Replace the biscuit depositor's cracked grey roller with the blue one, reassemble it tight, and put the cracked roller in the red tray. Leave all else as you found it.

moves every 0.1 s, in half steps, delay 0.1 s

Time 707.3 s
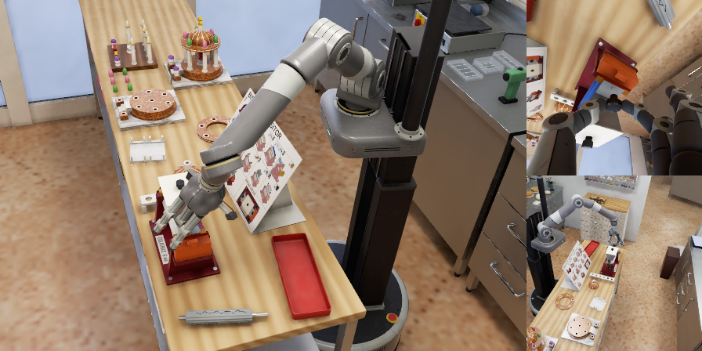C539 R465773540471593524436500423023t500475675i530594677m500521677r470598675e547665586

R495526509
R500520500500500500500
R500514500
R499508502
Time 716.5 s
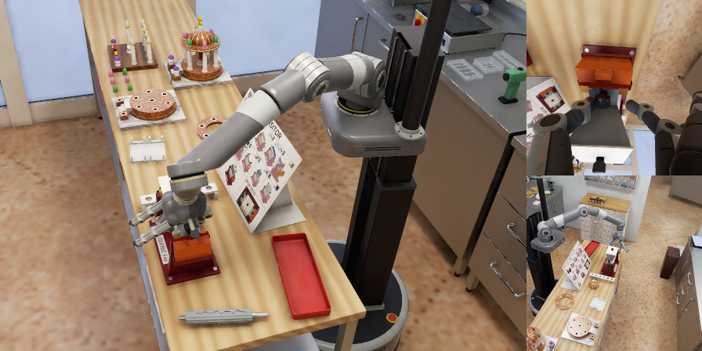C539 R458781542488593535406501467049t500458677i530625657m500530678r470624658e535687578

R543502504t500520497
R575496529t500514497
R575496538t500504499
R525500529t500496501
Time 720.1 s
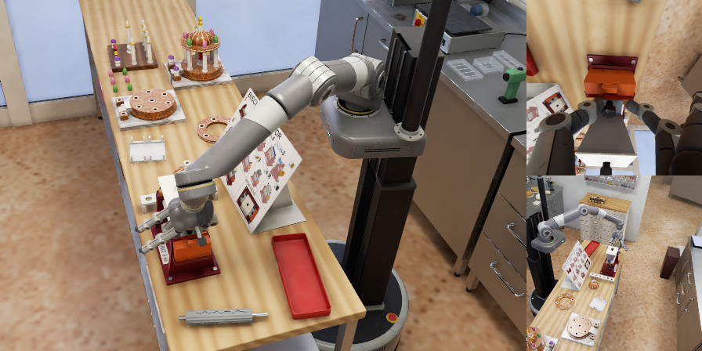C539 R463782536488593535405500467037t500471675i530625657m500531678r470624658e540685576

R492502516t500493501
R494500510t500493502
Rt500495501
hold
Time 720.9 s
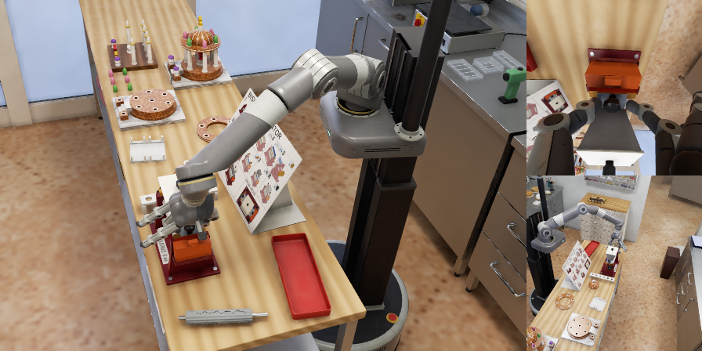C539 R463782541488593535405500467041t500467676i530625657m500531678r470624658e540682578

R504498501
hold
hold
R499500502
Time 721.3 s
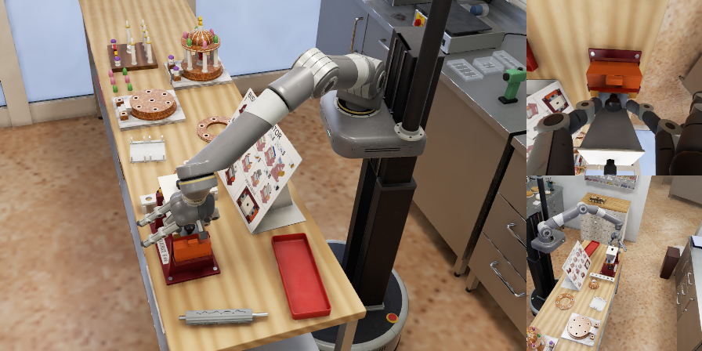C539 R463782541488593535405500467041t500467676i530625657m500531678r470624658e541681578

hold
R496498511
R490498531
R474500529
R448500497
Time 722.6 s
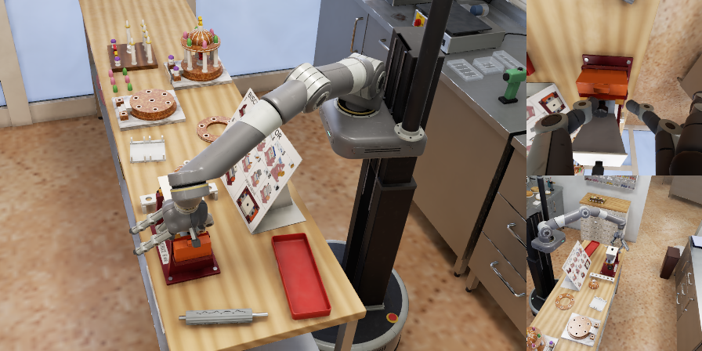C539 R461782535488593536406501467043t500465676i530625657m500531678r470624658e538689576

R560496534t500499500
R501500526t500494501
R469502535t500493502m500491499
R490502554m500489499
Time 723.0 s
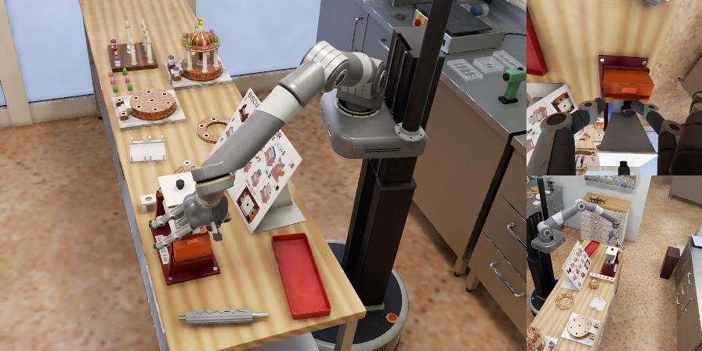C539 R471782539487593534406499466044t500472675i530625657m500539679r470624658e545676578

R506500552m500488499
R478500519m500484498
R436500488m500484497
R417504470m500493499
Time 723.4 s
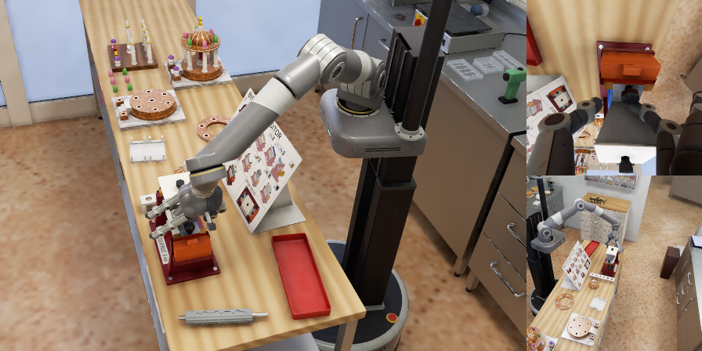C539 R466781548487593535406499467040t500468676i530625657m500531678r470624658e543675581

R441502469m500502501
R502500473m500506501
R527500463t500510498
R506500445t500511498
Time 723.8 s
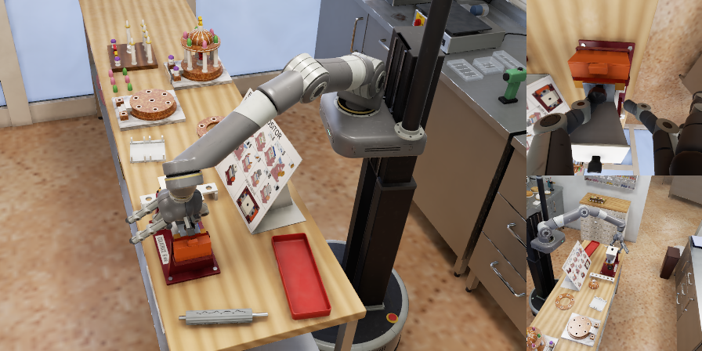C539 R455782544488593536405501467045t500458677i530625657m500526678r470624658e536686579

R496498443t500513497
R526500461t500520496
R545498494499490502500t500526495
R529496535500462500500t500517496
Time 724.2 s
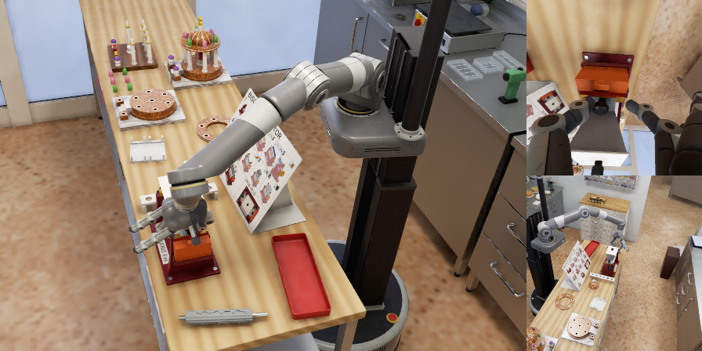C539 R459782536488593535406501466053t500454678i530625657m500530678r470624658e537689576

R507494543498436499500t500501500
R498498527500428500500t500495502e533424532
R499500508500438500500t500494502
R504500500500468500500t500495501
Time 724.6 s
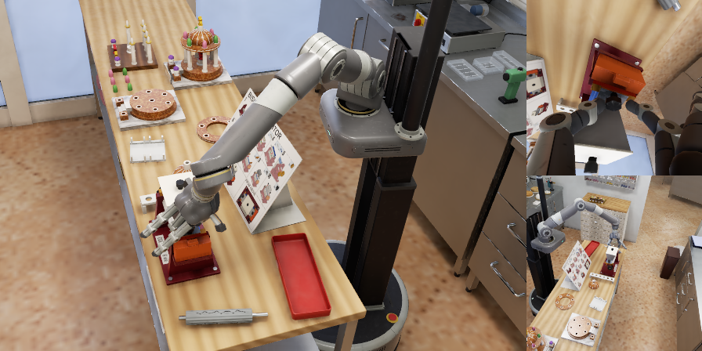C539 R463782542474593527428500431036t500471675i530625657m500530678r470624658e545671582

R503498499499492502500
Rt500499500
hold
Rt500505500m500495500
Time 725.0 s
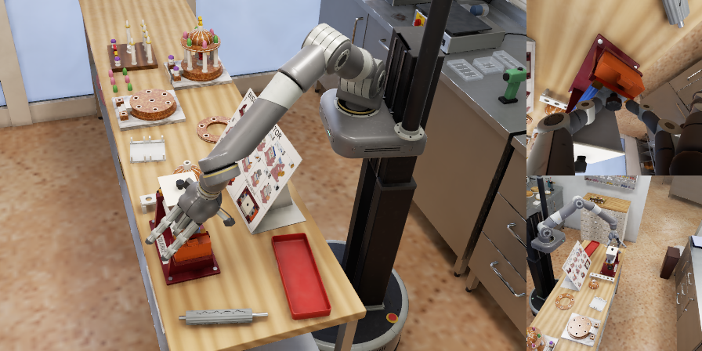C539 R464782542470593523439500421040t500467676i530625657m500530678r470624658e547667584

hold
Rm500495500
Rt500505500m500495500
Rm500495500
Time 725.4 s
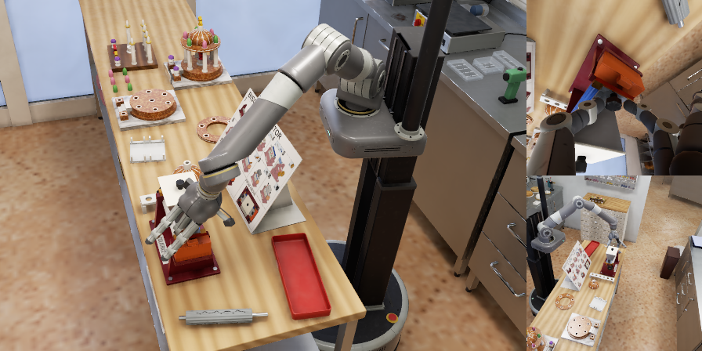C539 R464782542470593523438500421032t500471676i530625657m500526678r470624658e547667584

Rt500499500m500495500
Rt500501499m500498499
Rt500509497i500496503m500487495r500499501
Rt500517495i500493506m500478491r500495504
Rt500520493i500493506m500473488r500491507
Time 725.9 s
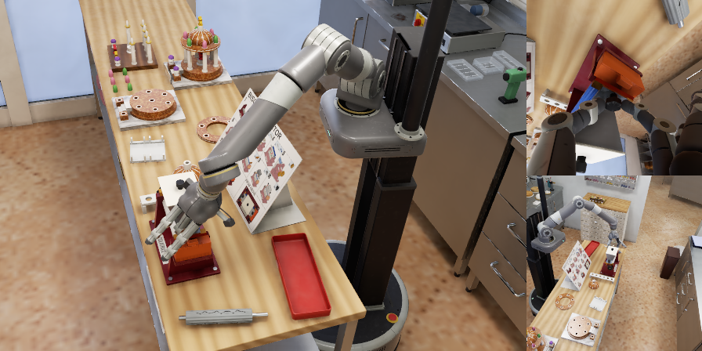C539 R464782542470593523438500421025t500473675i530622659m500521677r470623659e547668584

Ri500492506r500492507
Ri500492506m500472488r500492506
R500500500500502500500i500492506r500492505
R500500500500508500500i500492505r500492505
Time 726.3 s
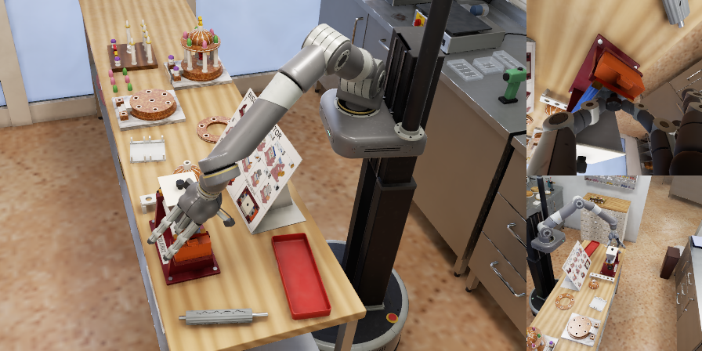C539 R464782542470593523438500421023t500475675i530613666m500521677r470613667e547668584

R500500500500512500500i500492505m500473488r500492505
R500500500500512500500i500492505r500492505
R500500500500512500500i500492505r500493504
R500500500500514500500
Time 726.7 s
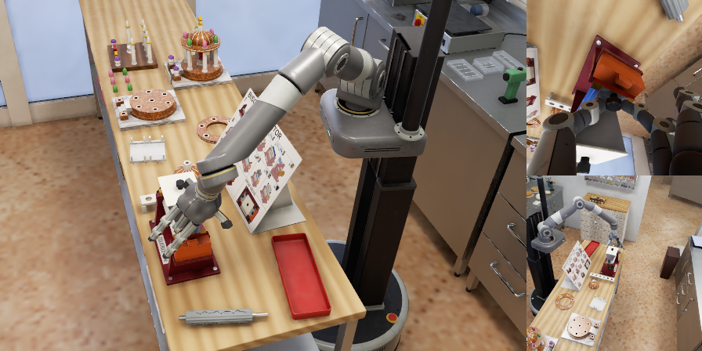C539 R464782542472593525432500426023t500475675i530604672m500521677r470603673e546669583

R500500500500514500500
R500500500500496500500i500499500r500497501
hold
hold
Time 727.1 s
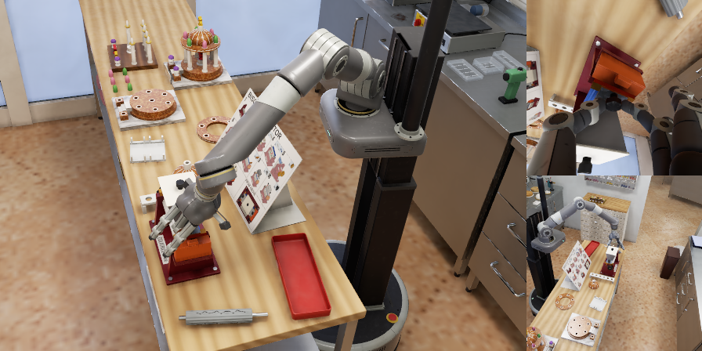C539 R463782542473593526430500428023t500475675i530599675m500521677r470599675e546670582

Ri500498501r500497501
hold
R500500500500506500500
R501500498500520500500
R501500496500532500500
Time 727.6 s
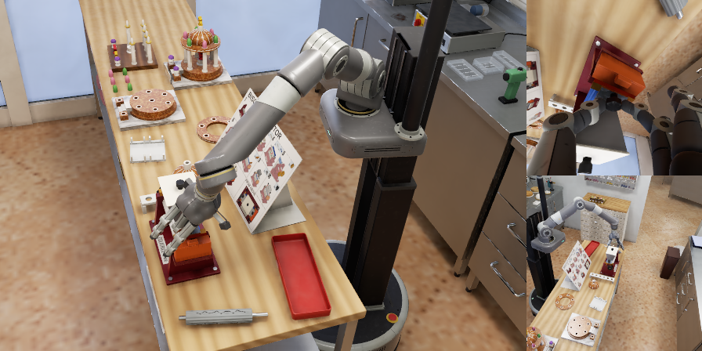C539 R463782542473593526430500428023t500475675i530597676m500521677r470595676e546670582

R501500496500536500500
R502500494500538500500
R502500494500540500500
R501500496500540500500
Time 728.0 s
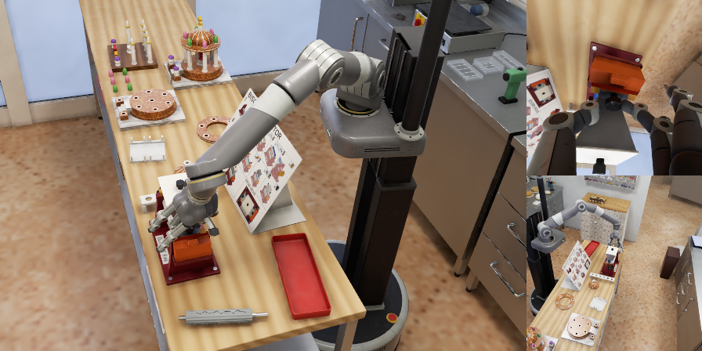C539 R463782542482593533412500452023t500475675i530597676m500520677r470595676e544676579

R499498497500538500500
R500498500498534499500
R500498500498520499500
hold
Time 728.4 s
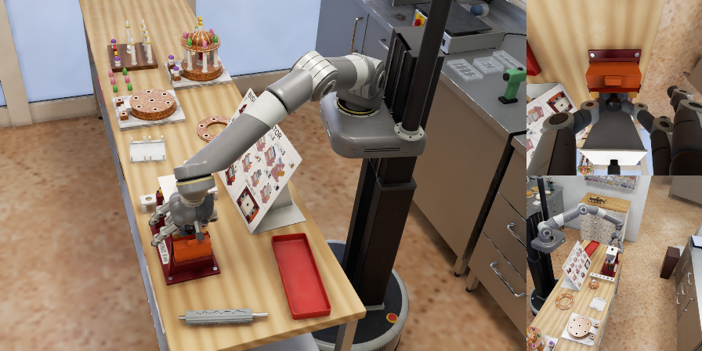C539 R463782541490593536404500474022t500475675i530597676m500520677r470595676e540683577

hold
Rt500512496i500499500m500483494
Rt500503499i500499500m500496499
R502496501t500499500i500501500m500501500
Rt500498500i500501500m500502500
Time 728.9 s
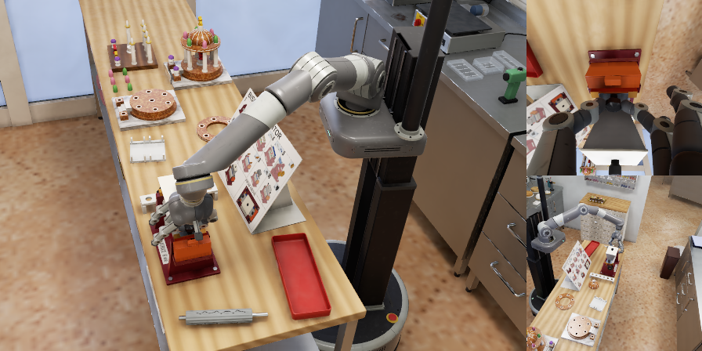C539 R463782541491593536403500476024t500474676i530596676m500522677r470595676e540684577

R499496502t500496500m500502500
R499492502t500494500i500503498m500505500r500504498
R499482502t500489500i500514491m500513500r500515492
R500470500i500520487m500511500r500520489
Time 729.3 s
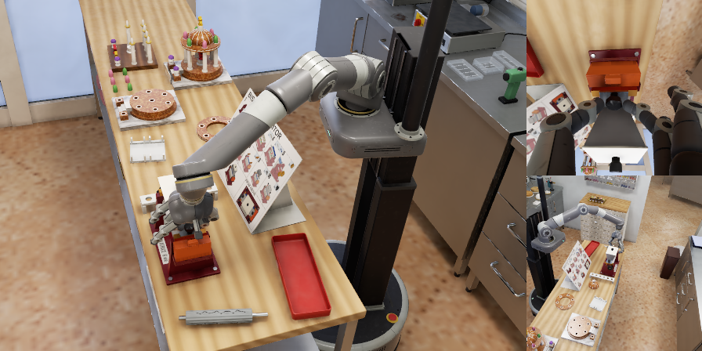C539 R463780541491593536403500477034t500469676i530599675m500526677r470597675e540683577

R501460498500498500500r500519488
R505462493499492497500i500512491r500515489
R516494476496476494500i500509493r500510492
R525532458495460492500i500507495
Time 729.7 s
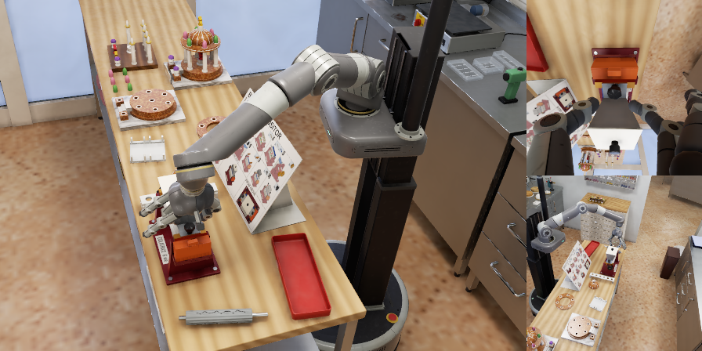C539 R464773540490593535404501471051t500462676i530618662m500536678r470620661e541680579

R528550449494452489500i500505496r500503497
R529552447492450488500r500502498
R528550449490452487500
R528550451490452487500i500503497
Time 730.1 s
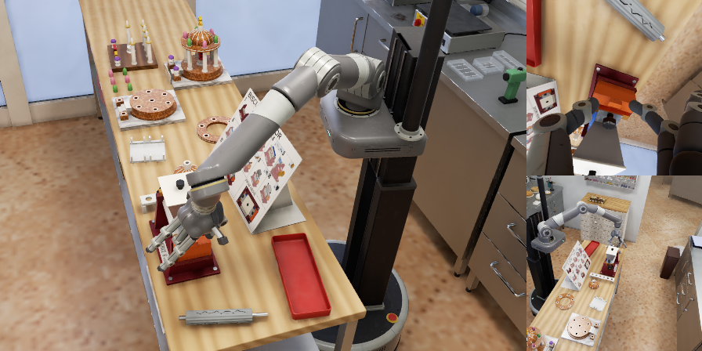C539 R471784528488596526421506438051t500461676i530622659m500536678r470624657e542680578

R528552449490450487500
R529554447490450487500
R528552449490450487500
R527552448488450487500
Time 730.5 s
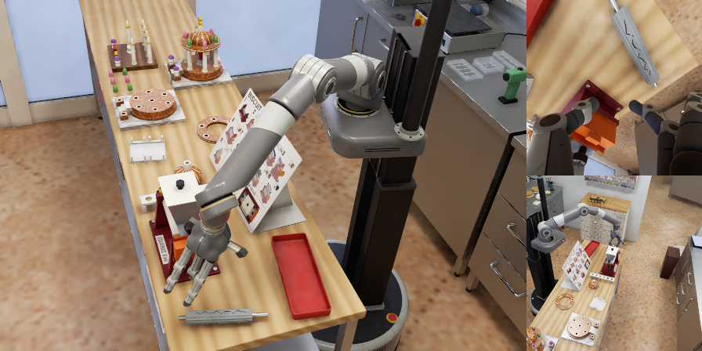C539 R477796516490598515452508413051t500461676i530622659m500536678r470624657e540685577

R527550448487450489500
R526550450489452489500
R524546456491458490500
R520540460491464490500
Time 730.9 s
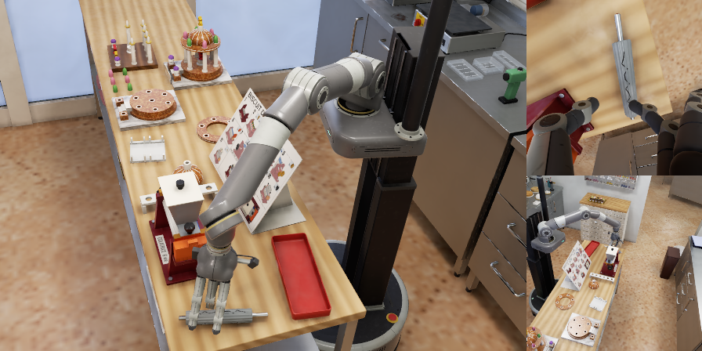C539 R483807505495600505488504401051t500461676i530622659m500536678r470624657e536693576

R513526473494474493500
R506516485495484496500
R505510491497492497500
R502506494498496499500
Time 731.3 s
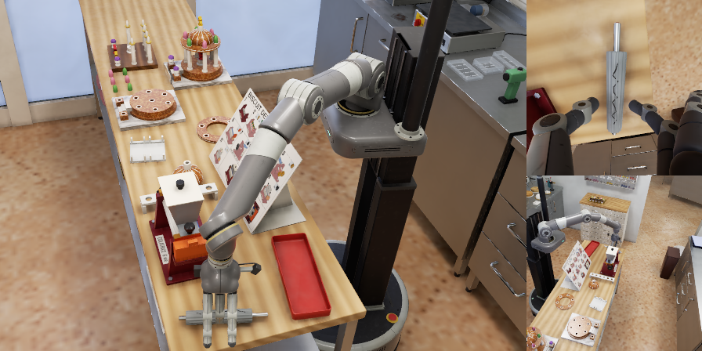C539 R486813499500600501506501400051t500461676i530622659m500536678r470624657e533700575

R501502496498498499500
hold
R499500502500500500500
hold
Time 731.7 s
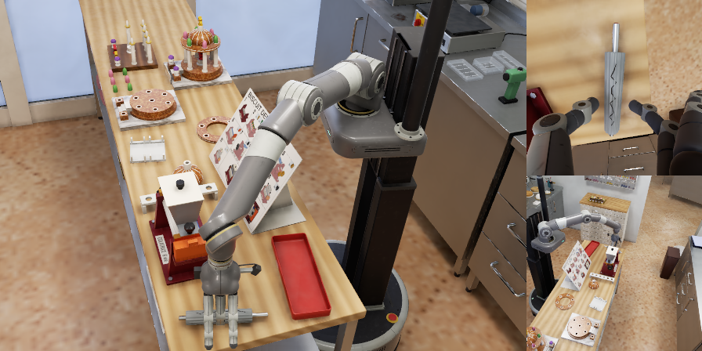C539 R486813498500600500508500400051t500461676i530622659m500536678r470624657e533701575

hold
hold
R502518501
R502536501500498500500
R502542501
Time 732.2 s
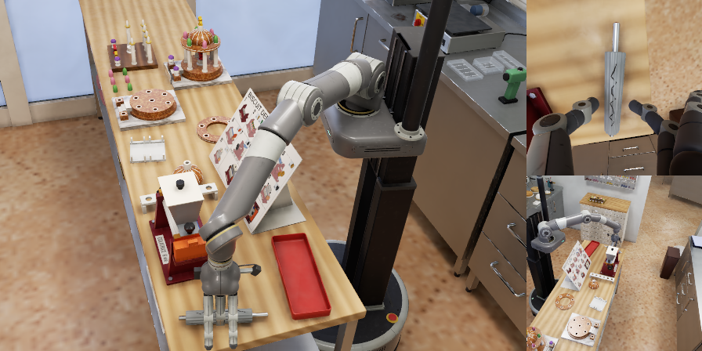C539 R487815498500600500508500400051t500461676i530622659m500536678r470624657e533702574

R500532500
R502518501
R500504500
hold
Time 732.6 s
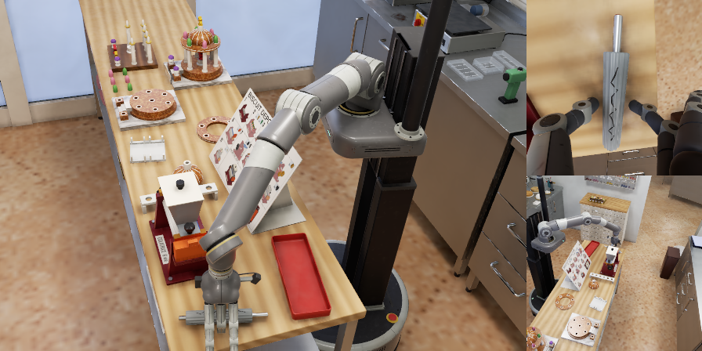C539 R487822498500600500508500400051t500461676i530622659m500536678r470624657e532707573

hold
Rt500508500i500502498m500493500
Rt500512500m500489500
Rt500512500m500489500
Rt500512500m500489500
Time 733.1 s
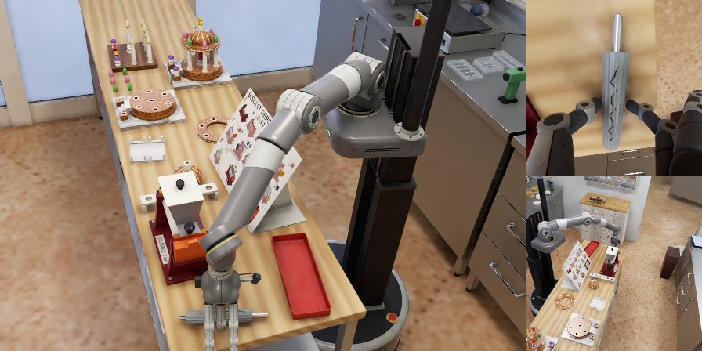C539 R487822498500600500509500400037t500469676i530622660m500528678r470624657e532707573

Rt500501500m500499500
Rt500506497i500501499m500489496r500497503
Rt500513495i500498502m500477491r500493506
Rt500519493i500494505m500471488r500493506
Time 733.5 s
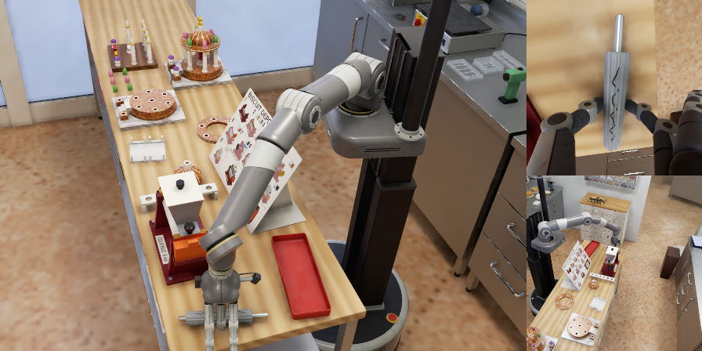C539 R487822498500600500509500400033t500471676i530621661m500527678r470623658e532707573

R500490500i500492506r500492506
R500472500t500519493i500492506m500471489r500492506
R501452503i500494505r500492506
R503440503500502500500i500494504r500492505
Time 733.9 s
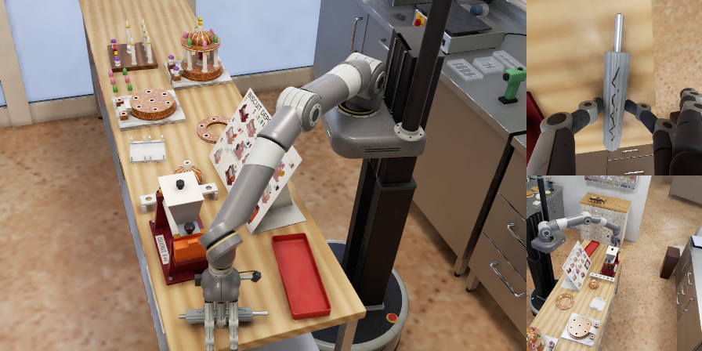C539 R487818498500600500509500400031t500472675i530612667m500526677r470613666e533706574

R515450512500512500500i500496503r500492505
R533472526500524500500i500498501r500492505
R545486534500532500500r500492505
R546490537500536500500
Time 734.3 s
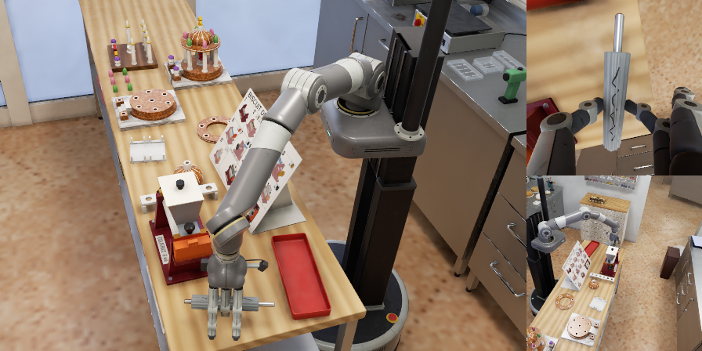C539 R491810501500600500499500400031t500472675i530606672m500526678r470605671e535693576

R546490537501536498500
R548492536501536498500
R548492538502536501500
R549490538502536501500
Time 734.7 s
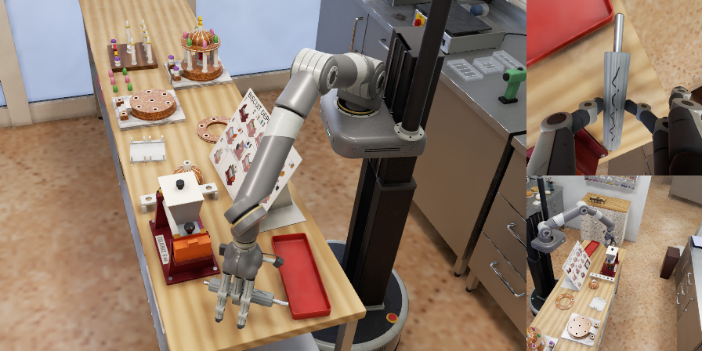C539 R501809509500600499471499404031t500472675i530603673m500526678r470600675e540680579

R550490537501536498500
R548492538501536498500e538462506
R546492537501536498500
R548490536500536500500
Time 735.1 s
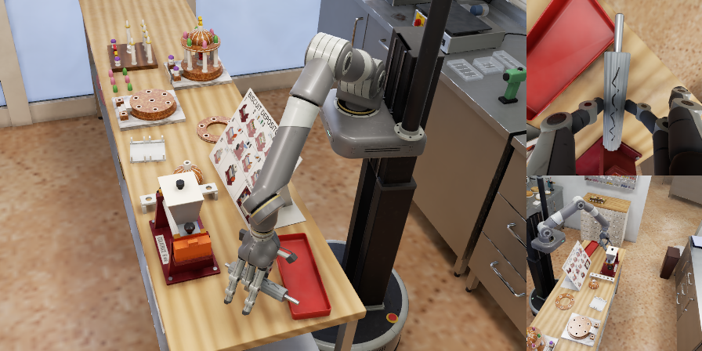C539 R512807518500600500445500416031t500472675i530603673m500526678r470599675e548671580

R548490538502534501500
R548492538503534499500
R548492538501536498500
R548492538500536500500
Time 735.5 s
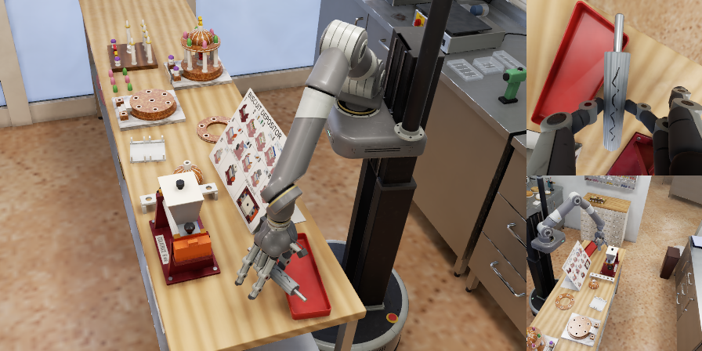C539 R524806527500600500422500438031t500472675i530603673m500526678r470599675e557663582

R548490538502536501500
R548490536503534499500
R548492536501534498500
R546492537500536500500
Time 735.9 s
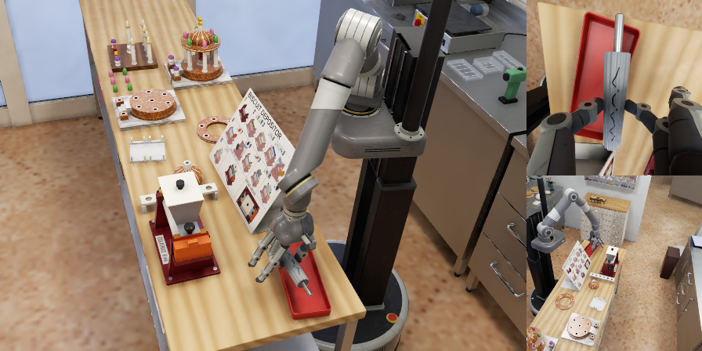C539 R535804535500600500408500462031t500472675i530603673m500526678r470599675e565657585

R540500530502530501500
R527518519502518501500
R513528510501508498500
R505526504
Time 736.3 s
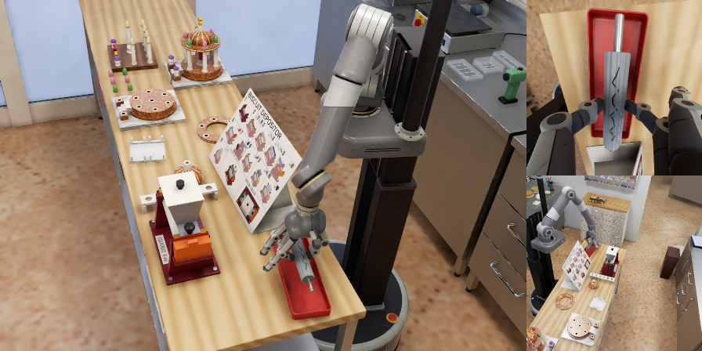C539 R542806541499600500402499480031t500472675i530603673m500526678r470599675e571654586

R500518504500500500500
R499510502
R500506500
hold
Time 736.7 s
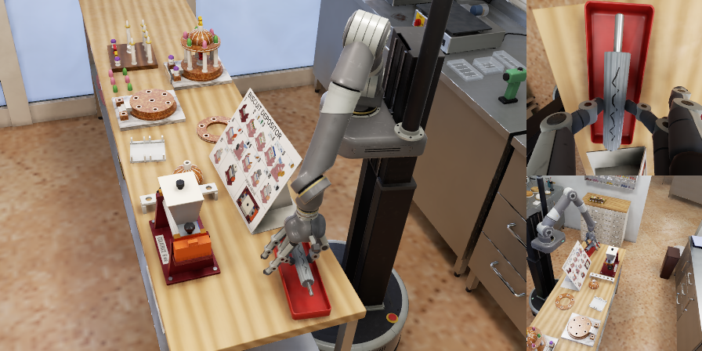C539 R542811541500600500402500481031t500472675i530603673m500526678r470599675e570657584

hold
hold
R500508500
R500518500
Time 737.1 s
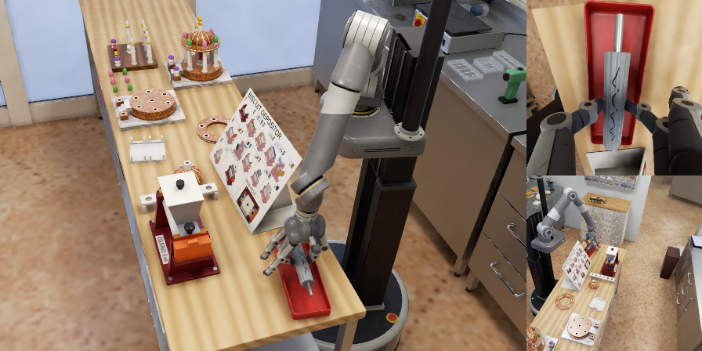C539 R542811541500600500402500481031t500472675i530603673m500526678r470599675e570657584

R500522500
R500520500499502502500
R500520500
R500520500
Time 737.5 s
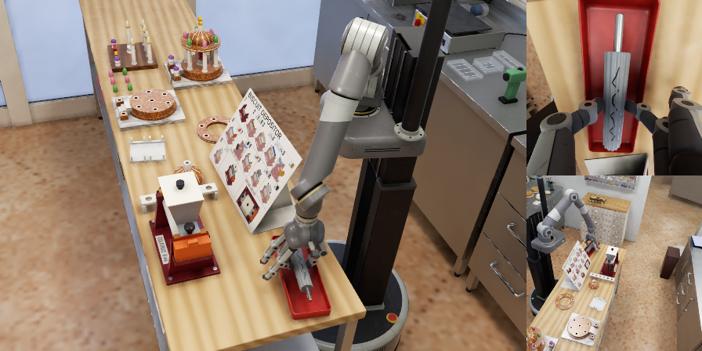C539 R542816541499600500402499482031t500472675i530603673m500526678r470599675e569660581

R500520500
R500516500
R502508501
R501502503
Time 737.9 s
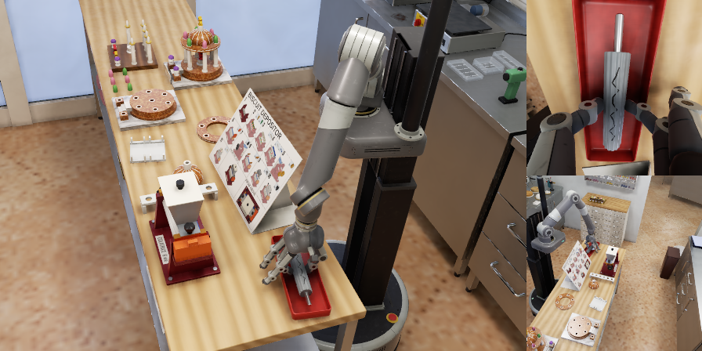C539 R542821541499600500402499482031t500472675i530603673m500526678r470599675e568663578

hold
hold
Rt500514496i500504498m500478492
Rt500505499i500501499m500492498
Rt500499500i500499500m500501500
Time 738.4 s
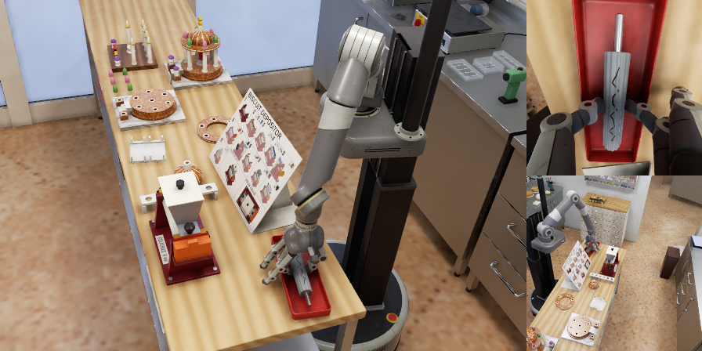C539 R542821541499600500402499482031t500471676i530604673m500526678r470599675e567664578

R500496500t500498500i500499501m500502500
R500496500t500497500i500496502m500503500
R500492500t500496500m500503500
R499482502t500489500i500511493m500510500r500512493
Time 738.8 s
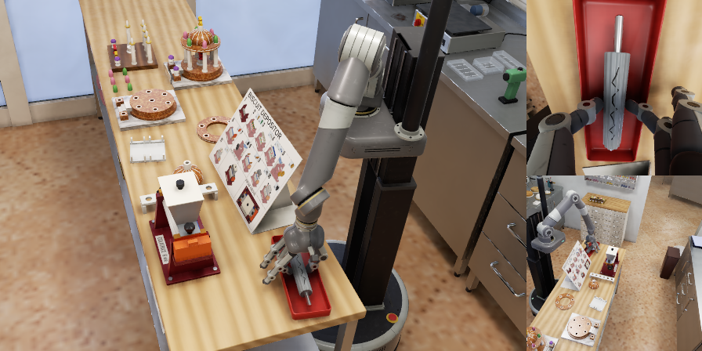C539 R542820541499600500402499482037t500469676i530601674m500529678r470599675e568663578

R499470502t500491500i500516490r500518488
R500454500i500518487r500518487
R500440500i500512491r500512491
R500424500t500499500i500509492r500509493
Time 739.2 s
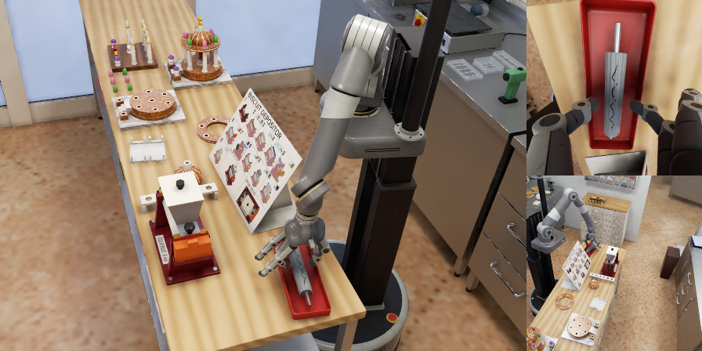C539 R542812541499600500402499482055t500460676i530615665m500538678r470617663e569659582

R502412501i500508493r500506495
R502414501
R500424500
R500444500r500501499
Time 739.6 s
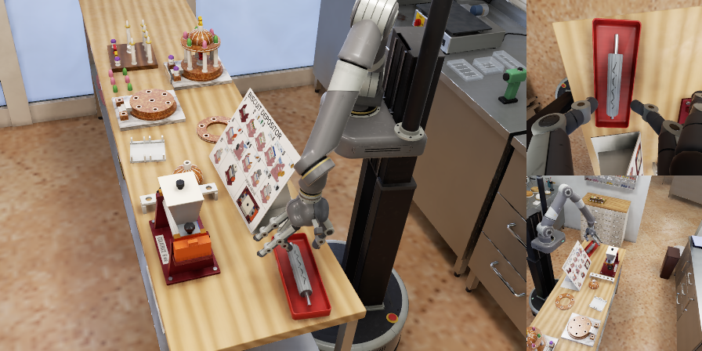C539 R542795541499600499402499482056t500459676i530624658m500539678r470623658e575648592

R498466499
R501482498
R501490498
R500494500
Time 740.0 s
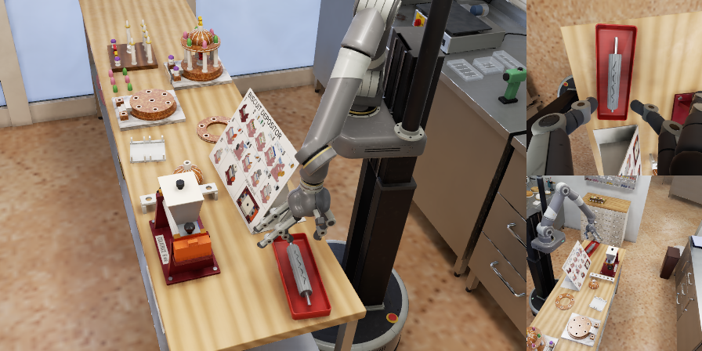C539 R542786541499600500402499482056t500459676i530625657m500539678r470624657e576644598

hold
hold
hold
hold
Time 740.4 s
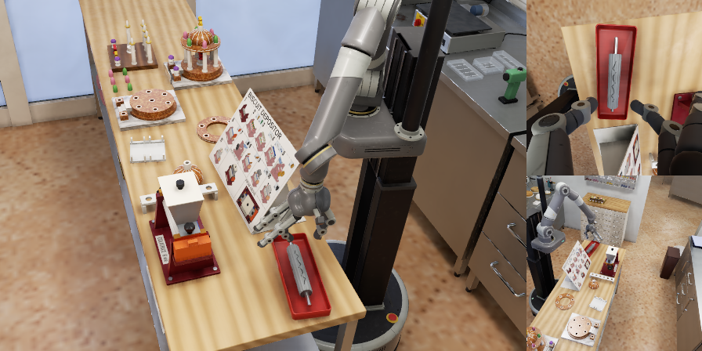C539 R542786541499600500402499482056t500459676i530625657m500539678r470624657e577643598

hold
hold
hold
hold
